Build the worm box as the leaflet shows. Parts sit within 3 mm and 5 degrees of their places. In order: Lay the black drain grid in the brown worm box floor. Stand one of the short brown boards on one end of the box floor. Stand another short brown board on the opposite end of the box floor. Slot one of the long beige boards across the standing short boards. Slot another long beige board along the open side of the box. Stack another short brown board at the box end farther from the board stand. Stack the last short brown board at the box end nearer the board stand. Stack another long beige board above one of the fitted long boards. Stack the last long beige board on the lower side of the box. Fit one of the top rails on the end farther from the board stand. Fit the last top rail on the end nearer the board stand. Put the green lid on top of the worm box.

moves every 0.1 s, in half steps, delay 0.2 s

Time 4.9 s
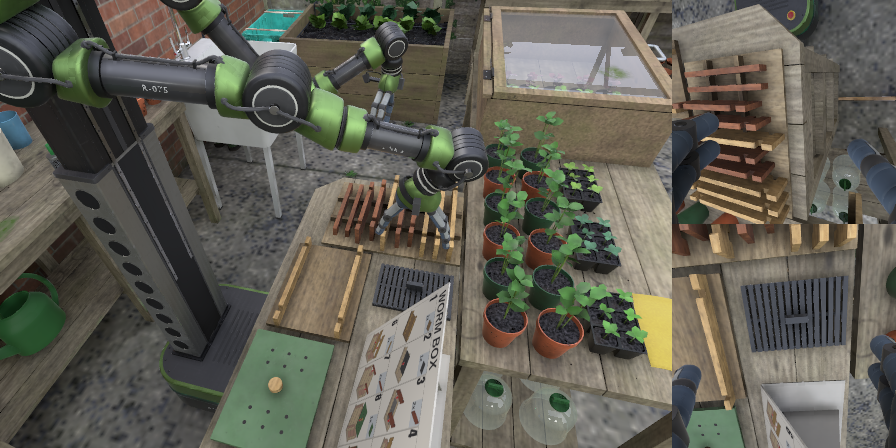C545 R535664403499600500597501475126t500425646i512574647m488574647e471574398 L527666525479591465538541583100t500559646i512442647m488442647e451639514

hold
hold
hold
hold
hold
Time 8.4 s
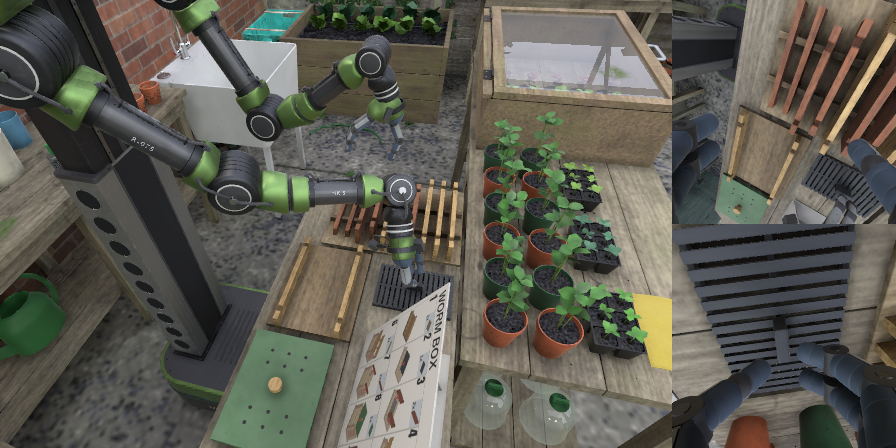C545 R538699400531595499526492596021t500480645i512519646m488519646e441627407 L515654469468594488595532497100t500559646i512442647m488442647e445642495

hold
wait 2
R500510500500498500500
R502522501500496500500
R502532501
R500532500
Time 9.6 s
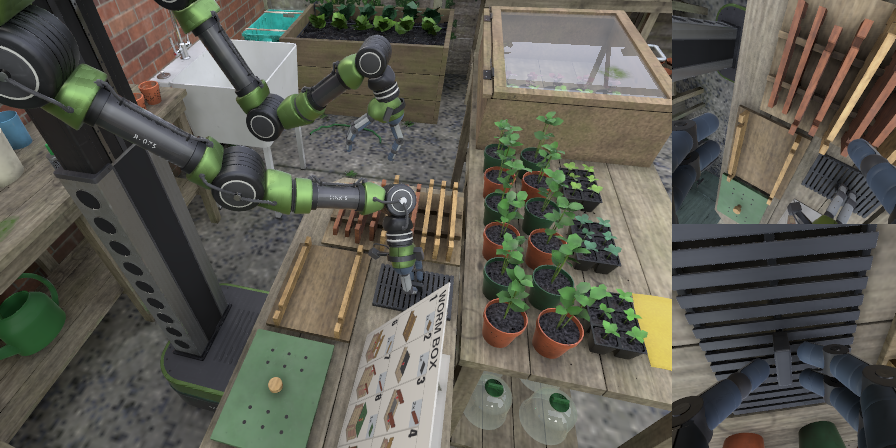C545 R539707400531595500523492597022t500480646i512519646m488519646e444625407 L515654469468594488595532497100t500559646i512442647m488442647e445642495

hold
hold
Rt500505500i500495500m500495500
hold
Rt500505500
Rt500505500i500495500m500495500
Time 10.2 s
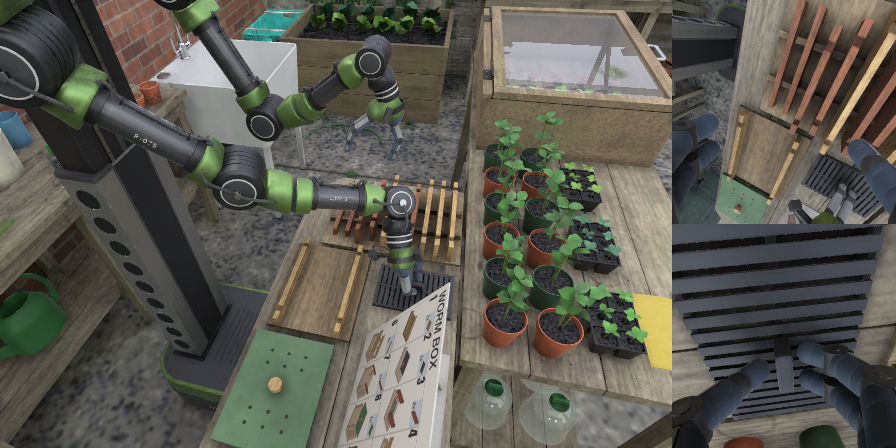C545 R539708400531595500523492597020t500481646i512518646m488518646e444624407 L515654469468594488595532497100t500559646i512442647m488442647e445642495

Rt500505500i500495500m500495500
Rt500505500i500495500m500495500
Rt500505498i500497499m500497499
Rt500513493i500491495m500491495
Rt500521488i500484492m500484492
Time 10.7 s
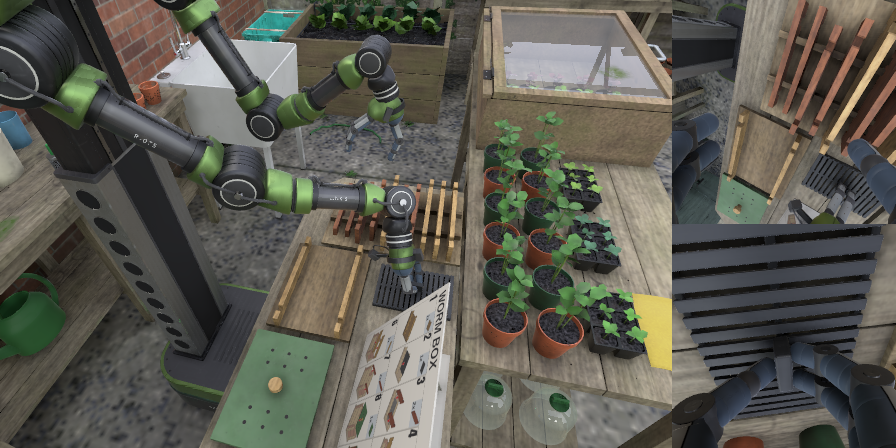C545 R539707400531595500523492597009t500487646i512512647m488513647e444624407 L515654469468594488595532497100t500559646i512442647m488442647e445642495

Rt500522488i500483492m500483492
R496484500500498500500i500483492m500483492
R491460499500496500500
R478438498500488500500
R457424498500476500500
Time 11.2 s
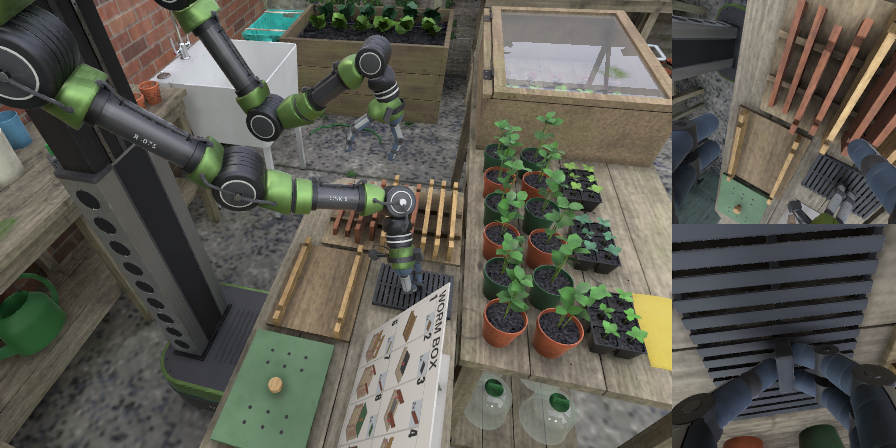C545 R539706400531595501523492597006t500489644i512512646m488512646e444625407 L515654469468594488595532497100t500559646i512442647m488442647e445642495

R435420496500462500500
R415420494500450500500
R402424493500442500500
R399436494500438500500
R401450495500438500500
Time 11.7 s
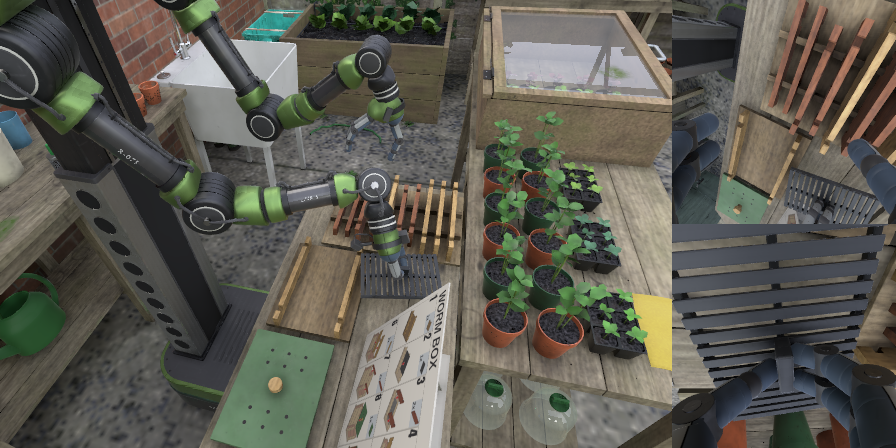C545 R527690400529595508497492600006t500489644i512512646m488512646e426638404 L514654469468594487595532497100t500559646i512442647m488442647e445642495

R409468497500438500500
R416484501500438500500
R421498504500436500500
R424508506500436500500
R429516507500436500500
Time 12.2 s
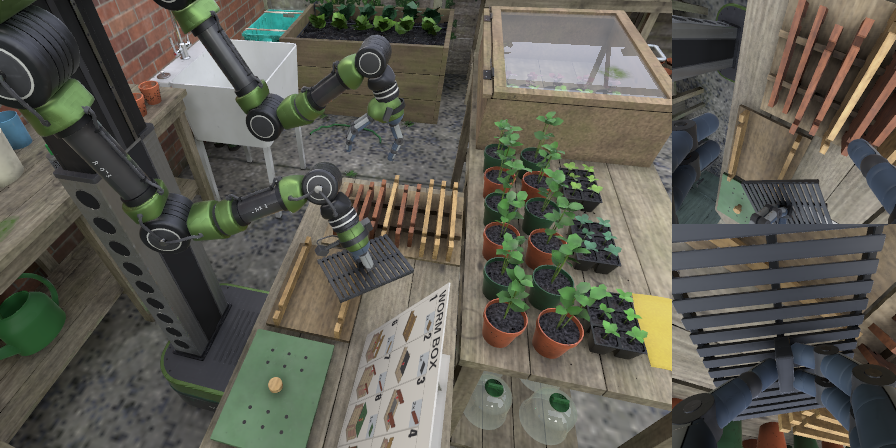C545 R506681400522595521451492587006t500489644i512512646m488512646e403648400 L514654469468594487595532497100t500559646i512442647m488442647e445642495

R430522508500438500500
R432526509500438500500
R434530510500438500500
R439534508502442501500
R448536509502450501500
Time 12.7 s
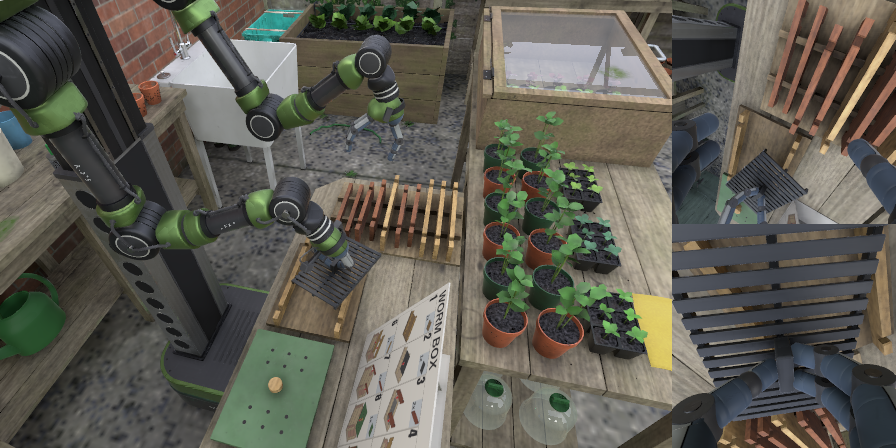C545 R490686402509595529416492553006t500489644i512512646m488512646e387651399 L514654469468594488595532497100t500559646i512442647m488442647e445642495

R461538507500462500500
R472534504501476498500
R486522501500488500500
R493508500
hold
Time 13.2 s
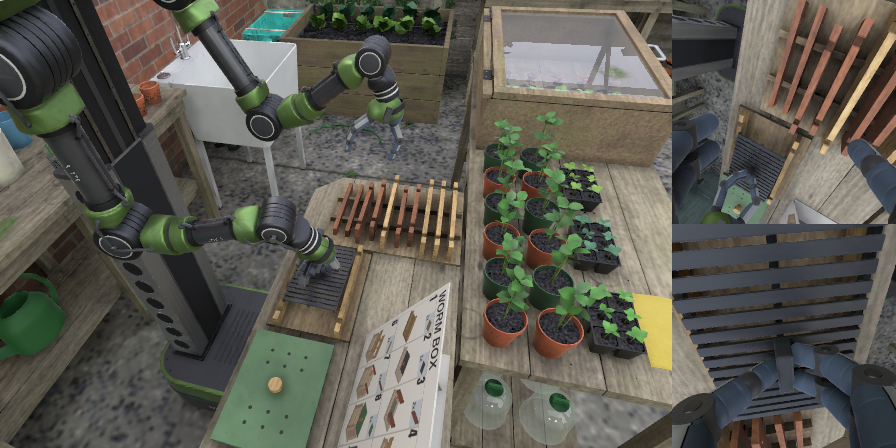C545 R480694403499595531403492524006t500489644i512512646m488512646e378651399 L515654469468594488595532497100t500559646i512442647m488442647e445642495

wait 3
R500500500
R504502500500498500500
R504506500t500520490i500482492m500482492
R502508501
R497512501
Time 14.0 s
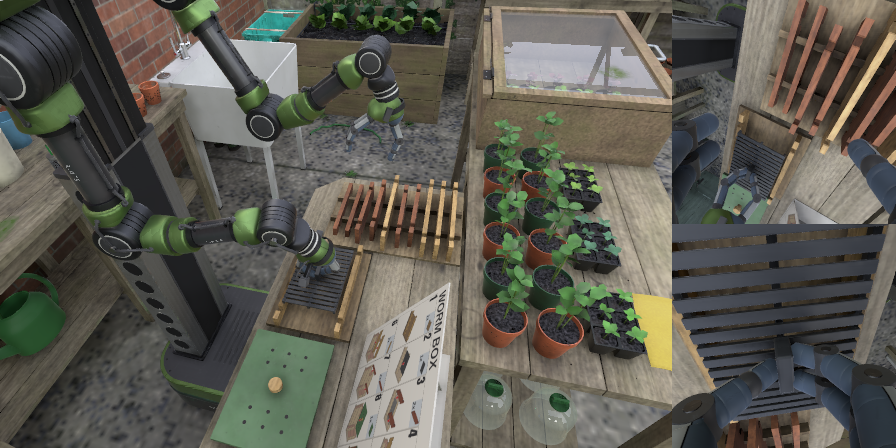C545 R480695403499595530403491523006t500489644i512512646m488512646e378651399 L514654469468594488595532497100t500559646i512442647m488442647e445642495

R497512501
R497512501
R498510499
R498512499
R498512499
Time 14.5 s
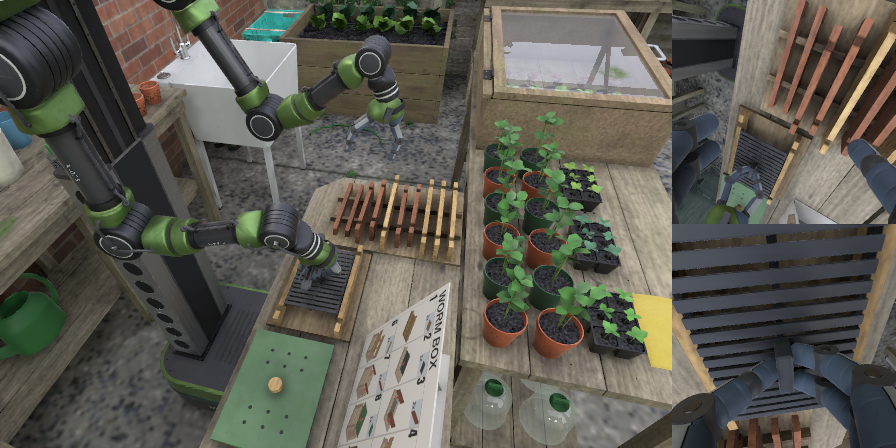C545 R481698403498595530403491522006t500489645i512512646m488512646e379651399 L514654469468594488595532497100t500559646i512442647m488442647e445642495

R497512501
R497510501
R497510501
R497510501
R497512501
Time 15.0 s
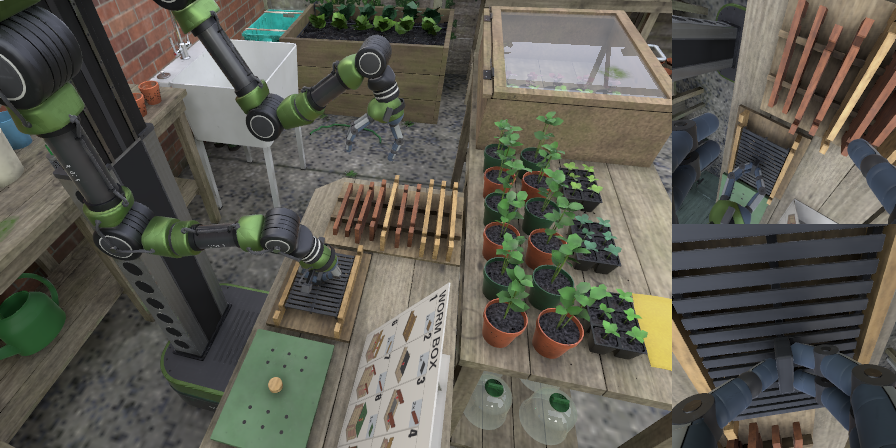C545 R481701403498595530403491522006t500489645i512512646m488512646e378651399 L515654469468594488595532497100t500559646i512442647m488442647e445642495

R498512499
R500512500
R500510500
hold
R497502501
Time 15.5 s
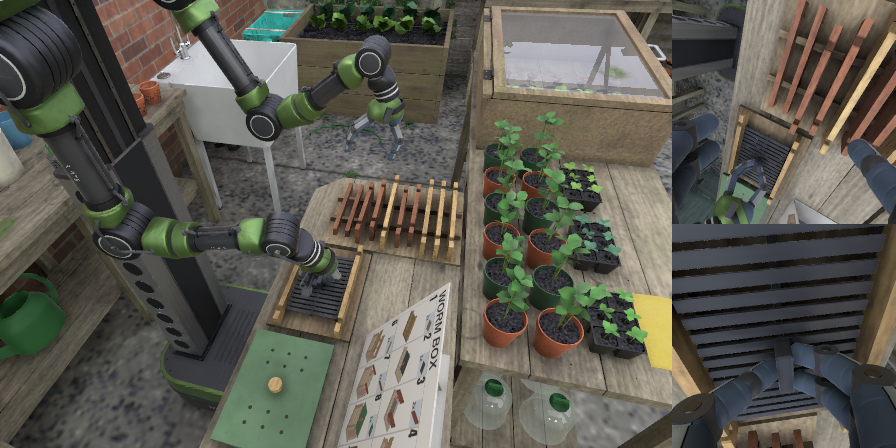C545 R480704403498595530403491522006t500489645i512512646m488512646e378651399 L514654469468594488595532497100t500559646i512442647m488442647e445642495

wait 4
R499500502
hold
hold
hold
R498502499t500512495i500489496m500489496
Rt500502499i500498499m500498499
Rt500499500i500501500m500501500
Rt500498500i500503500m500503500
Rt500497500i500503500m500503500
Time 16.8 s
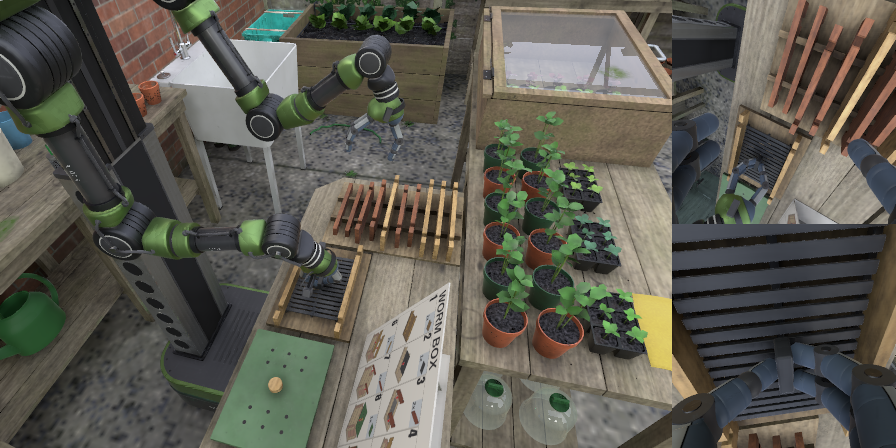C545 R481705403499595530403491522008t500488645i512513646m488513646e378651399 L514654469468594488595532497100t500559646i512442647m488442647e445642495

Rt500497500i500503500m500503500
Rt500497500
Rt500497500i500502500m500502500
hold
Rt500498500
R499490502
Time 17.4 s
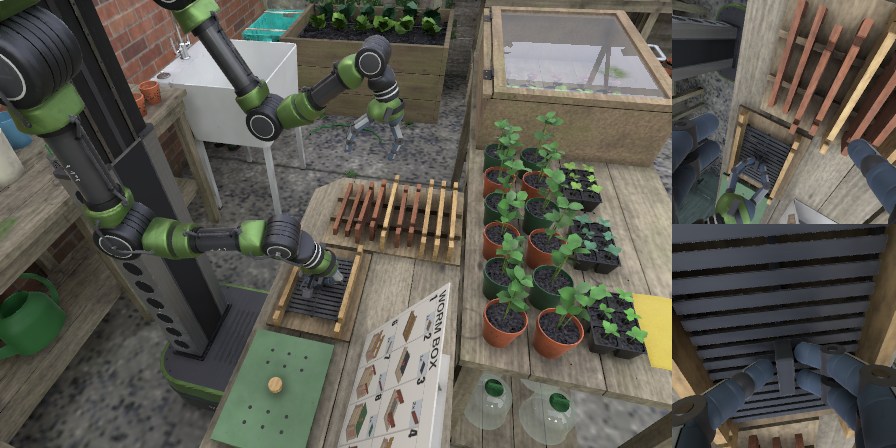C545 R481705403498595530403491522018t500483645i512517646m488517646e378651399 L514654469468594488595532497100t500559646i512442647m488442647e445642495

R499466502
R502444508498500499500
R514428524493500500500
R530426548487500502500
R553436571479500504500
R573452585476500505500
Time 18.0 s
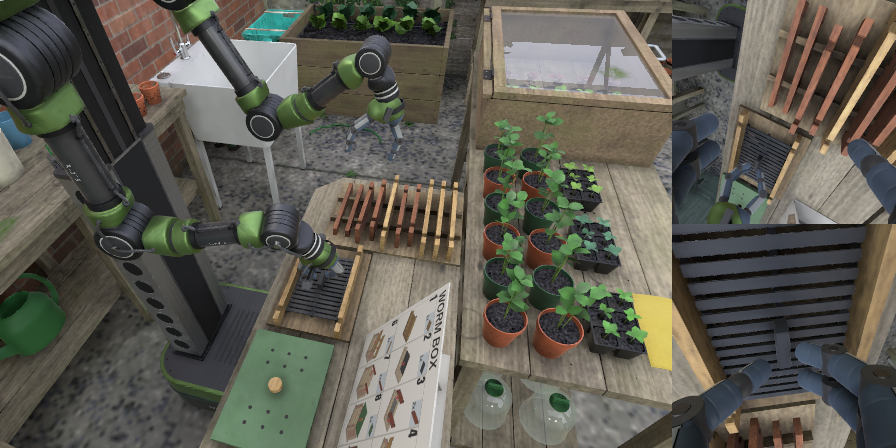C545 R482697405499596529403492522019t500481645i512517646m488517646e379651399 L514654469468594488595532497100t500559646i512442647m488442647e445642495

R585466592475500504500
R588476587477500503500
R583484579480500502500
R574492567483500502500
R559496553486500501500
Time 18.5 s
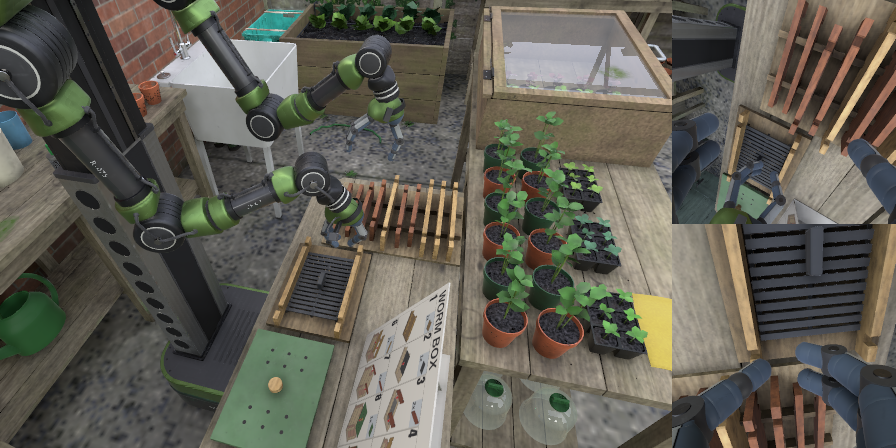C545 R498687422496599512403493523019t500481645i512517646m488517646e400649403 L515654469468594488595532497100t500559646i512442647m488442647e445642495

R541498536490500501500
R522498518
hold
hold
hold
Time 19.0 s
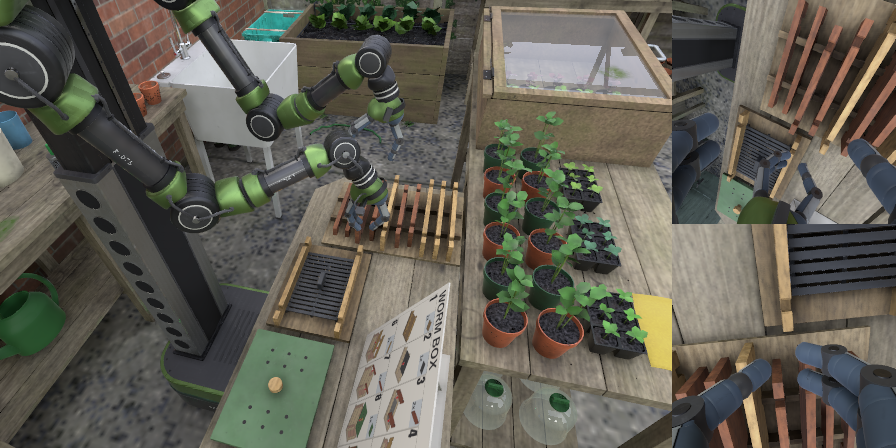C545 R510686433494600501403494524019t500481645i512517646m488517646e415643411 L515654469468594488595532497100t500559646i512442647m488442647e445642495

hold
hold
R498498499
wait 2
B500502500
B500511500
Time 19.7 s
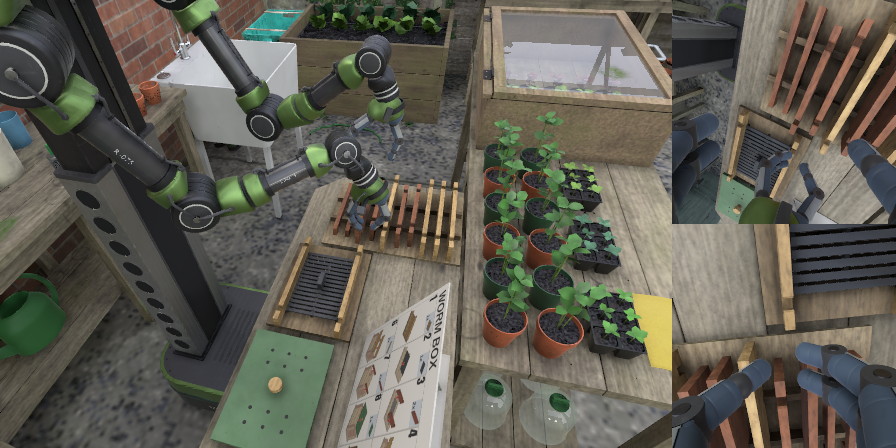C545 R511686433494600502403494524019t500481645i512517646m488517646e415643411 L515654469468594488595532497100t500559646i512442647m488442647e445642495

B501525500
B501539500
L503502515497500501500 B501548500
B501553500
B502552500
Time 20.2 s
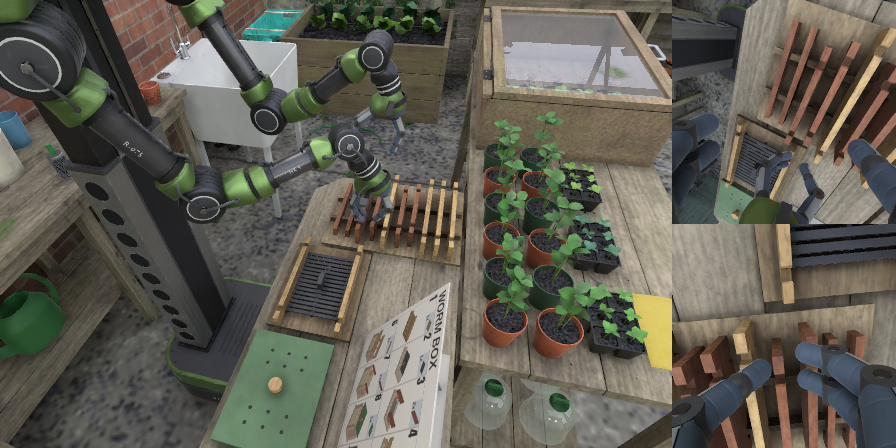C545 R514686443494600502403494524019t500481645i512517646m488517646e418643420 L517653479468594488595532497100t500559646i512442647m488442647e448642504

B502546500
B501535500
B500522499
hold
hold
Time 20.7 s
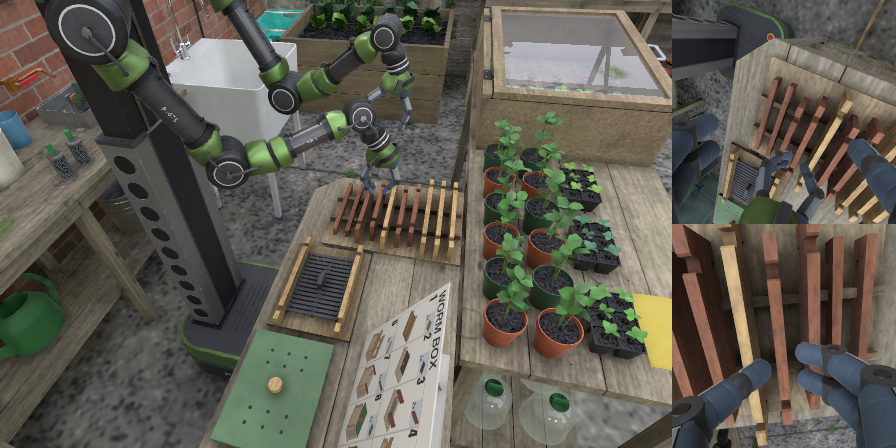C545 R521686469494600501403494524019t500481645i512517646m488517646e425643444 L525654505468594487595532497100t500559646i512442647m488442647e455642529

hold
hold
hold
hold
hold
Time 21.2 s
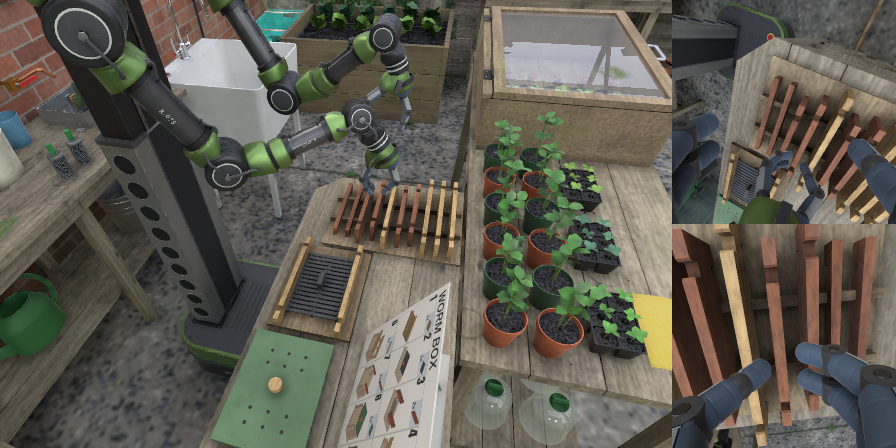C545 R520686467494600502403494524019t500481645i512517646m488517646e425643446 L524653503468594488595532497100t500559646i512442647m488442647e456642531

hold
hold
R498500496
R498508496
R499518497
